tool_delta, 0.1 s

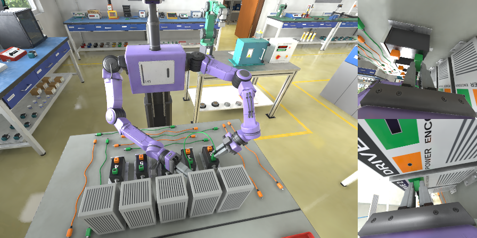R 61 637 360, 78 -1 -63, 1 100 -1, 15. L 211 680 503, -65 75 -11, 17 1 -99, 15. Base. Camera 787, 2 66 75, 100 -2 0

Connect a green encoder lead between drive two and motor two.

R499502500499500500512 L499502498500499500512 B500500500
